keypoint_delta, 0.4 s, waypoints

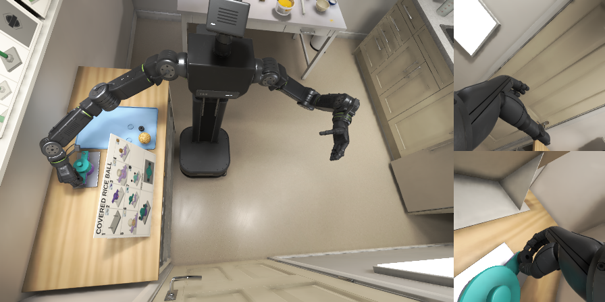R -538 1078 258, 0 100 0, 35 0 -94, 21, tips 12 23 104, 20 57 105, 5 55 106, -9 36 47, -18 35 43. L 466 638 306, -85 2 -52, -51 -20 84, 81, tips 13 10 103, 18 -89 104, 3 -89 105, -11 -90 102, -24 -88 86. Base. Camera 1161, 14 92 38, 99 -15 0

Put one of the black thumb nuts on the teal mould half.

R500503501510501486490501511t500519494i499495499m500486494r500499500l500500500 L501500500499500500499500500 B500500500
